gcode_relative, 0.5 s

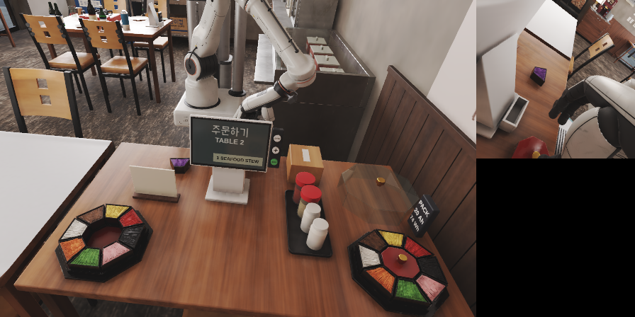R 361 251 151, 1 -1 -100, -13 -99 1, 67, tips 21 22 177, 34 110 178, 9 110 178, -14 57 94, -30 55 85. Base. Camera 1275 241 719, -80 -4 -60, -8 100 5

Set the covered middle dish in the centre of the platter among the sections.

G91 G1 X-12.2 Y15.6 Z-45.8 A0.2 B-0.1 C1.0 S66.9
